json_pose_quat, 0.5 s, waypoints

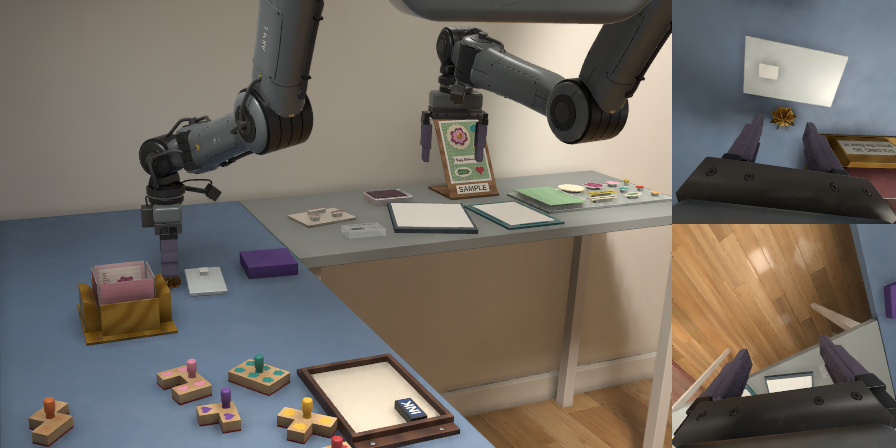R 531 -64 236, 0 0 -100, 0 100 0, 94. L 449 480 43, 0 0 -100, -99 -17 1, 56. Base. Camera -984 275 561, 95 -7 -29, -7 -100 2
{"right": {"position": [0.531, -0.064, 0.236], "rotation": [0.000, 0.000, 1.000, 0.000], "gripper": 0.094}, "left": {"position": [0.449, 0.480, 0.043], "rotation": [0.003, 0.765, -0.644, -0.001], "gripper": 0.056}, "base": [0.000, 0.000, 0.000]}

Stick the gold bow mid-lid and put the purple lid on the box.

{"left": {"position": [0.450, 0.481, 0.017], "rotation": [-0.002, 0.765, -0.644, -0.001], "gripper": 0.053}}
